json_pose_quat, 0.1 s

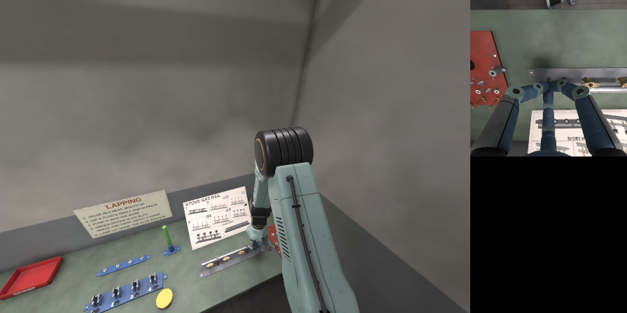R 316 -208 71, 0 0 -100, 76 65 0, 1, tips 0 -9 146, 8 4 146, -7 4 146. Base. Camera 41 152 800, 67 -56 -49, -64 -77 0
{"arm": {"position": [0.316, -0.208, 0.071], "rotation": [0.001, 0.416, 0.909, -0.001], "gripper": 0.001, "thumb": [0.000, -0.009, 0.146], "index": [0.008, 0.004, 0.146], "middle": [-0.007, 0.004, 0.146]}, "base": [0.000, 0.000, 0.000]}

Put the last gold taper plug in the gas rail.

{"arm": {"gripper": 0.000, "thumb": [0.000, -0.007, 0.145], "index": [0.006, 0.002, 0.145], "middle": [-0.006, 0.003, 0.145]}}
